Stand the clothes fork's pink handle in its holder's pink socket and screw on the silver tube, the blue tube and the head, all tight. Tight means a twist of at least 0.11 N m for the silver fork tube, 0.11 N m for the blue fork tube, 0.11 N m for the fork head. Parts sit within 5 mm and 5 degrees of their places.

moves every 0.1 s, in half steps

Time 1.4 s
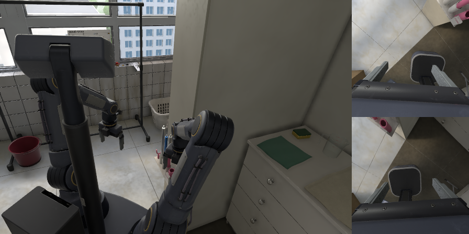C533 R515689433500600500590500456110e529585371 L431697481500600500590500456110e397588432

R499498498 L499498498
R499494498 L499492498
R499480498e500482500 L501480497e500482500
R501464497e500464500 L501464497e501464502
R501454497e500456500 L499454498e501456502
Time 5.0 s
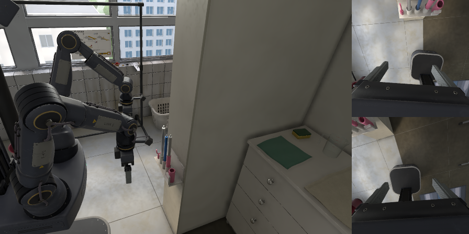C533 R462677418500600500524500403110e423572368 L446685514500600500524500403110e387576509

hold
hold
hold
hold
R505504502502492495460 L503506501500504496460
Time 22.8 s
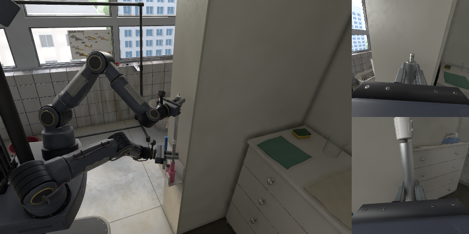C533 R519723496599509506506500400019e449661441 L517634501563500577577500437019e425588485

R497496511502454499500 L509500488500552500490
R495496512500444500500 L510500485500566500500
R493496513500442500500 L507498484500572500500
R493496513500442500500 L505500481500572500500
R493496511500442500500 L504500479503568501500e451498571
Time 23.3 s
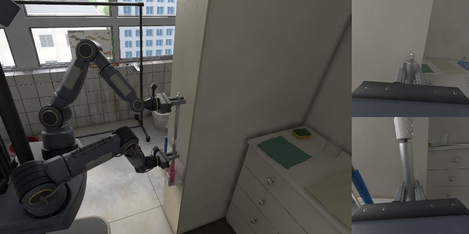C533 R518723500583509555555499417019e457649434 L520633498596499527527499404019e410581500

R492498509502446499500 L502502478503564501500e461510577
R491496508500450500500 L498502480501560502500e466518574
R490496506500456500500 L496500484501554502500e474522563
R491496505502458499500 L496500484501550502500
R491494505502460499500 L495500487503548501500
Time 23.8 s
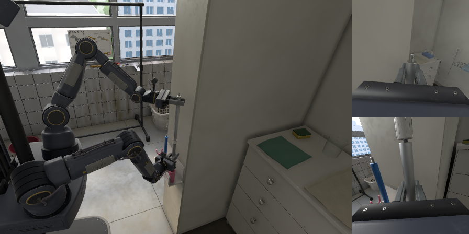C533 R516724502551509586586499449019e463647426 L520634493597499476476499403019e401586518

R490496503502462499500 L494498490502546499500e500530544
R490494503502460499500 L494498490502546499500e513522523
R488494502503454501500 L494498485502556499500e530524513
R487496501503446501500 L490500483502564499500e545536511
R487498501502452499500 L488502486503558501500e547540510
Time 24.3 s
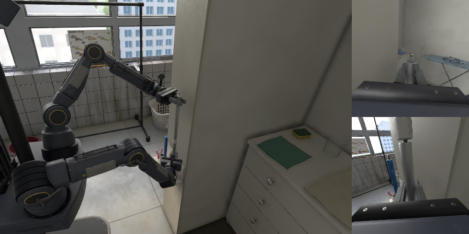C533 R513724503510509599599500490019e466653422 L518634490573499431431500427019e406593525

R487498498502464499500 L487502489503544501500
R492496498502478499500 L492500493502524499500
R496496498 L495500496
hold
L499500498501500502500
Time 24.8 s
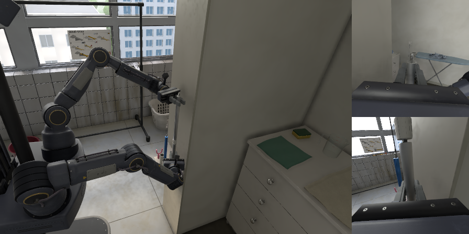C533 R512724503497509600600500503019e466660421 L517634489561499421421500439019e411598526

hold
hold
R498496497502502499513 L497500499500498500513
R499496498502506499500 L499500498500494500500
R502496499502514499500 L503500501500482500500
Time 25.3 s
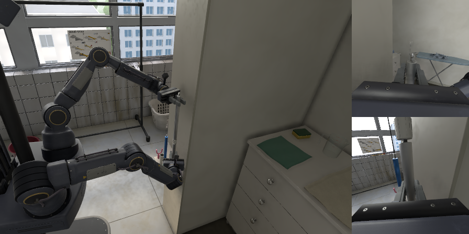C533 R512724503500509600600500500019e466659421 L517634490564500423423500436030e411597526

R505496497502526499500 L505498504500468500500
R509496495500540500500 L507492508501452497500
R511496496500552500500 L508494509501440497500
R509498495500548500500 L505500509501442502500e468476493
R508502493500542500500 L502502508499450503500
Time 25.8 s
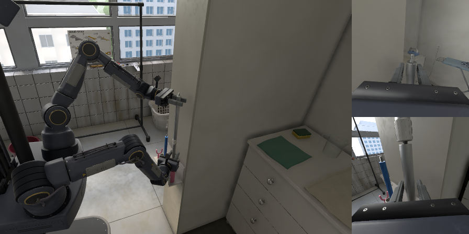C533 R515723502539509592592500461032e466649422 L519634492592499460460500408032e401590524

R508500493500540500500 L502502508501454502500
R508498493500540500500e485492522 L502500508501454502500e512466440
R509498492500542500500e481496527 L501496511500450500500e522462421
R507498492500544500500 L501494513499448498500e526470421
R507498489500546500500 L499494514501444497500e530480423
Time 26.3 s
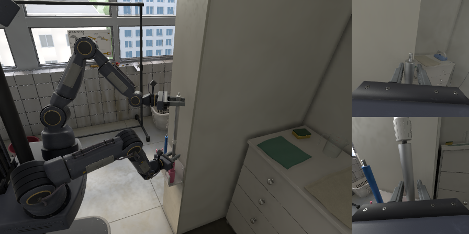C533 R517723501572509569569499428032e462647428 L520634496600500505505499400032e404582509

R507498489502550499500 L497496515502438499500
R507498487502554499500 L495496516500434500500
R506498485500560500500 L491496517500430500500
R505496484500560500500 L488496516500428500500
R502498483502562499482 L486496512502426499481
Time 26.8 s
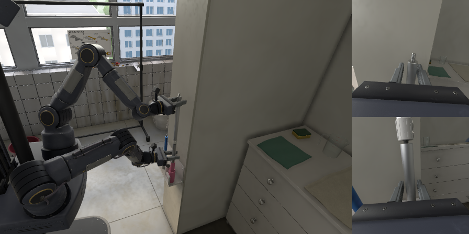C533 R519723498597508523523499403032e454654437 L518634500578501563563500422032e416582489

R502498483502554499500 L486498508502436499500
R499498487500542500500 L489498504499450498500
R498496492500524500500 L492496502499472498500
R498498497500506500500
R498498501502490499500 L501494497502510499500
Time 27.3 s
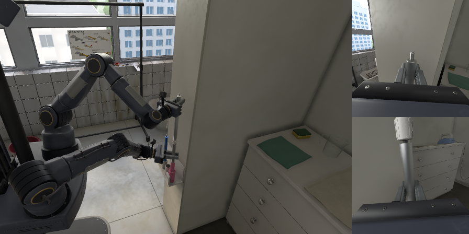C533 R519723496600509499499500400019e447663442 L516634502557501582582500443019e426588479

R500498504502478499500 L504494495502526499500
R498496508500462500492 L508494493501544497490
R497498511500448500500 L509496488501560497500
R495498512500442500500 L509496483500568500500
R493500513500440500500 L507498480501572502500
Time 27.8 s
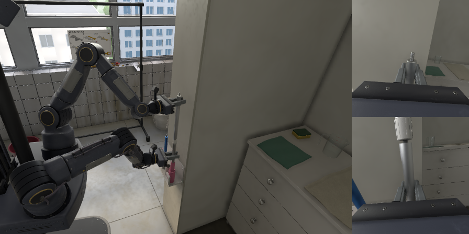C533 R519723499591508541541499409019e455652437 L519634499589499545545499411019e414581490

R493500511501442502500 L504498479500570500500
R490500510501446502500 L503498480500564500500e462502574
R490498510500448500500 L501498481501560502500e468512578
R491498508500452500500 L497498483503558501500
R490498506500454500500 L496498484502554499500
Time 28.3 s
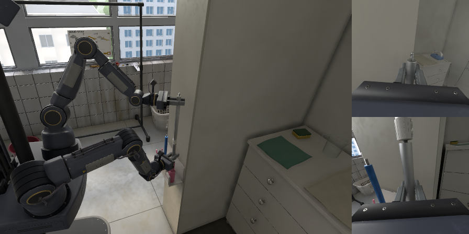C533 R516723501561509579579500439019e462647428 L520634495599499489489500401019e404582510

R490496506502456499500 L496496484502552499500
R490496503502458499500 L496496484502550499500
R490498503502458499500 L495496487500548500500e510524526
R488498502502452499500 L492496486502556499500e529524511
R485498502502446499500 L490496483502566499500e545534511
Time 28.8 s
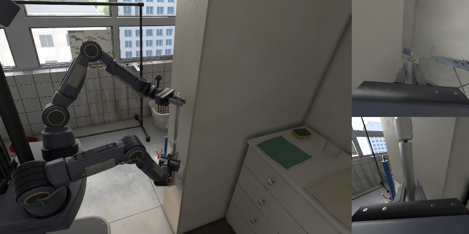C533 R514723503523509597597500477019e466650423 L518634491582499443443500418019e405588520

R485498502500450500500 L489498485503560501500
R486500499500458500500 L489500488503548501500
R489498497502474499500 L491498492500530500500
L495498496500512500500
R497496499502498499500
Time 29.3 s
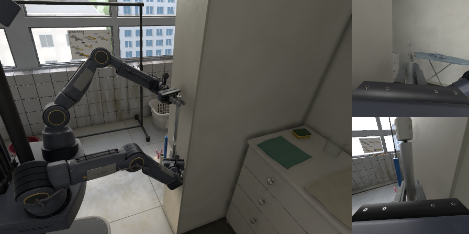C533 R512723503497509600600500503019e466659421 L517634490561500421421500439019e413596522

hold
hold
R499496498502502499513 L498496497500498500513
R501496497502506499500 L499496498500494500500
R503496498502516499500 L502496499500482500500
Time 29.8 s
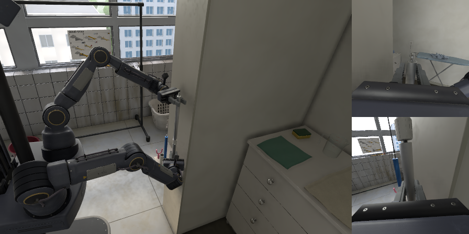C533 R512723503499509600600500501019e466659421 L517634490563499422422500437028e413595522

R506496499502526499500 L505498502502468499500
R508496498500540500500 L506496506502452499500
R511498496500552500500 L509496511500438500500
R510498494500550500500 L504500511500440500500e466474489
R509500492500546500500 L503504510501448502500
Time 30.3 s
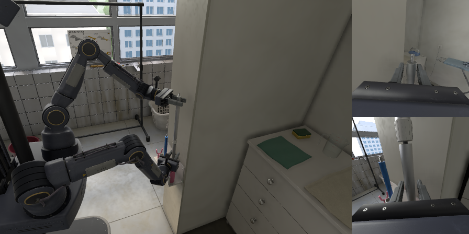C533 R515723502540509591591500460032e466649422 L519634493592499462462500408032e403587519

R509498492500544500500 L503502510499452503500
R508498493500542500500 L502498508500450500500e510472444
R507498492500544500500 L500498512500446500500e519472432
R507500489500546500500 L499496514500444500500e524480433
R507498489500548500500 L497496515500444500500
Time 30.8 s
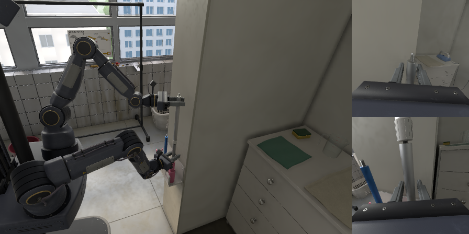C533 R518723501574509567567500426032e462648427 L520634496600500509509500400032e405580505

R507496489502550499500 L497496515502440499500
R507498487502556499500 L495498516502434499500
R507498484500560500500 L493496516499428498500
R505498484500562500500 L487496514499426498500
R502498483500558500482 L486496512502430499481
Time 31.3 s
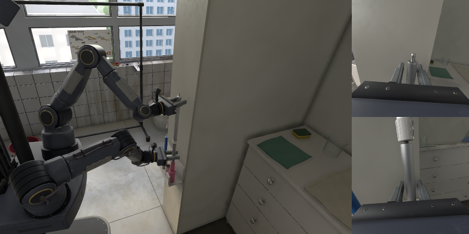C533 R519723497598509520520500402032e454655437 L518634500575500566566500425032e417582486

R498498485500550500500 L487498510502440499500
R498498488502538499500 L489498504499456498500
L493496499499478498500
R499496498500500500500 L498496497502496499500
R501494502500486500500 L502496496502516499500
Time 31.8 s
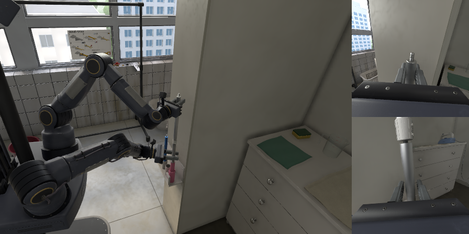C533 R519723496600509500500500400028e448663441 L517634501558500582582500442019e425587478

R500496504500474500500 L504496495500532500500
R497498511500458500500 L507494492499548498490
R496498514502446499500 L510496485502562499500
R495500512500442500500 L509496483502570499500
R493500513500440500492 L506498483500570500500
